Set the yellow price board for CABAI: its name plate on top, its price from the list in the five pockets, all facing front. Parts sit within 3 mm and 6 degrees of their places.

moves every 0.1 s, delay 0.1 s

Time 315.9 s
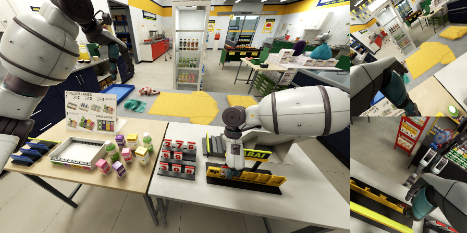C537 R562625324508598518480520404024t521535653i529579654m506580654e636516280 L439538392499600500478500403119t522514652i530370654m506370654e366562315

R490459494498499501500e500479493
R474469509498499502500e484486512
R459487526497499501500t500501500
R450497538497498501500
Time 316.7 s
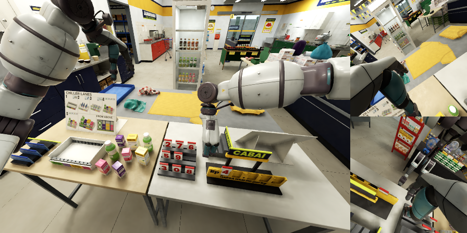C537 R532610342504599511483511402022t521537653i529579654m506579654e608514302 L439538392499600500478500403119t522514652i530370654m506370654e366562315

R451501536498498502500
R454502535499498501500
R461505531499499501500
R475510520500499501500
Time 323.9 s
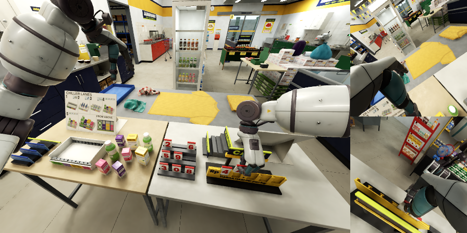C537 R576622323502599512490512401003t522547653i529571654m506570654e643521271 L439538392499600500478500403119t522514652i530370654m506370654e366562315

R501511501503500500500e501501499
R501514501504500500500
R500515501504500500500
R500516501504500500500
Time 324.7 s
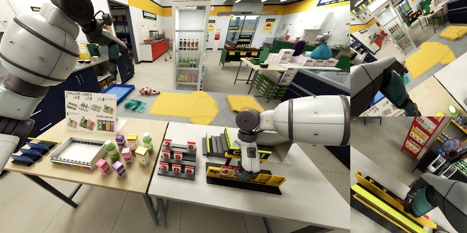C537 R576631324502598518491518402003t522546653i529570654m506569654e644524272 L439538392499600500478500403119t522514652i530370654m506370654e366562316

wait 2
R500502500t500508498i500495499m500498499
R500501500t500499500i500499500m500499500
R500501499i500501500m500501500
R500500498
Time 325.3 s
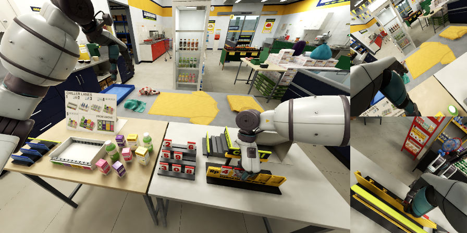C537 R576631323502598518491519402006t522544654i529570654m506569654e644524271 L439538392499600500478500403119t522514652i530370654m506370654e366562315

R500497498t500500499i500502500m500502500
R500494498i500502500m500502500
R499490497t500496499i500505500m500505500
R499486497t500494499i500507500m500507500
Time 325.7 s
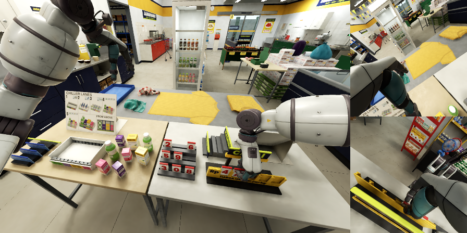C537 R576629322502598518491518402011t522541653i529573654m506572654e645523270 L439538392499600500478500403119t522514652i530370654m506370654e366562315

R500482498t500494500m500506501e501488495
R500478498t500497501m500504501
R495467495
R487462493498501500500t500501500
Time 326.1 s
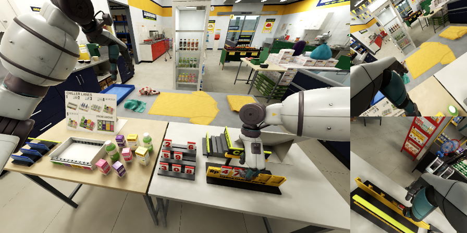C537 R575618321502598518491519402022t521536654i529579654m506578654e646518267 L439539392499600500478500403119t522514652i530370654m506370654e366562315

R470472504498501500500e484485517
R453489517497501500500e469492539
R444498524497501500500e461496547
R442500526497501500500e458499546
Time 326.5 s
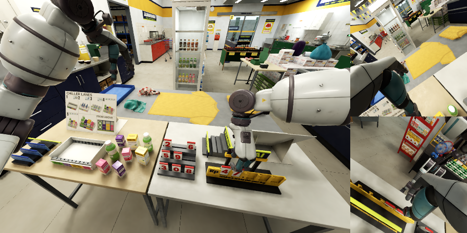C537 R557610326502599515489515402021t521537653i529579654m506578655e634513280 L439538391499600500478500403119t522514652i530370654m506370654e366562316

R443499525498501501500e458502542
R444500523498500501500e458506539
R445501522498500501500e455506537
R444501524498501501500e453505534
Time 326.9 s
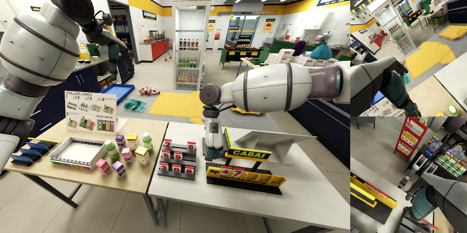C537 R533610336502599511488511401021t521537653i529579654m506578655e615515298 L439538392499600500478500403119t522514652i530370654m506370654e366562316

R443501525499501501500e452506531
R445504523499501501500e453510528
R455513519499501501500
R468522514499501501500
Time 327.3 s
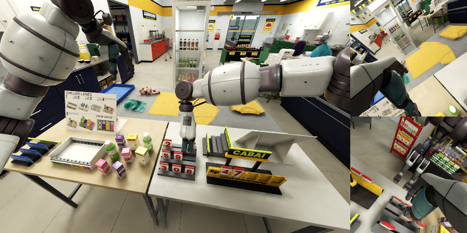C537 R510613345502600508486508401021t521537653i529579654m506578655e595519311 L439538392499600500478500403119t522514652i530370654m506370654e367562315

R483525508
R495520504500500501500
R500511501
hold
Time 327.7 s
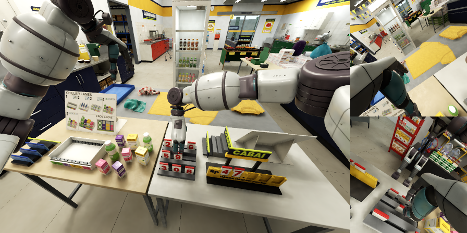C537 R505621348501600506486506401021t521537653i529579654m506578655e589525314 L439538392499600500478500403119t522514652i530370654m506370654e366562315

R500501499
hold
hold
hold
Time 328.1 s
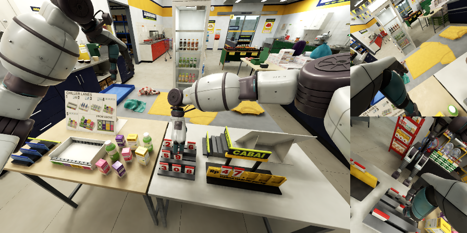C537 R505621347501600507486507401021t521537653i529579654m506578655e589525314 L439538392499600500478500403119t522514652i530370654m506370654e366562315

R499506500
R497513499
R496518499
R497518500
